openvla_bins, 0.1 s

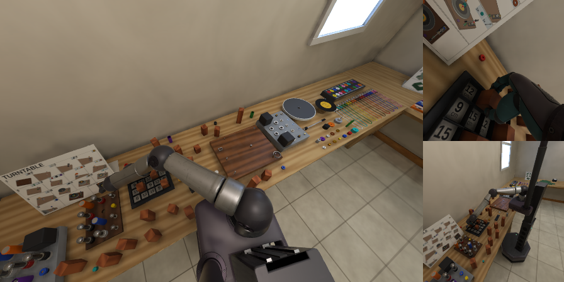R -479 212 908, 27 42 87, -46 -73 50, 35, tips 15 20 124, 24 69 125, 6 70 125, -10 42 56, -22 42 51. Base. Camera 925, 0 -58 -82

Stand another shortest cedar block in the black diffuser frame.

128 128 128 128 128 128 99 128 125 128 128 131 128 128 131 128 128 127 129 128 128 128 128 128 128
